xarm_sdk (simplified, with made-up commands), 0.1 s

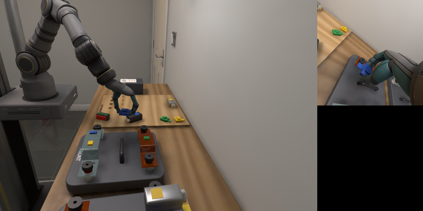R 460 -311 140, 0 0 -100, 96 -27 -1, 31, tips 13 18 104, 20 61 105, 6 62 105. Base. Camera 479 -910 424, 15 90 -40, 99 -14 5
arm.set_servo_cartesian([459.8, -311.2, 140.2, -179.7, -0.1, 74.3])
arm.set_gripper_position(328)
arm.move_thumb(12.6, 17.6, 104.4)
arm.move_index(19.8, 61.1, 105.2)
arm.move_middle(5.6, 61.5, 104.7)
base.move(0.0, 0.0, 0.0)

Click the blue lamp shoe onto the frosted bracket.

arm.set_servo_cartesian([388.6, -358.4, 137.2, -179.8, 0.2, 87.2])
arm.set_gripper_position(175)
arm.move_thumb(13.8, 32.4, 100.8)
arm.move_index(19.0, 52.9, 103.5)
arm.move_middle(5.3, 54.9, 102.9)
base.move(0.0, 0.1, 0.0)
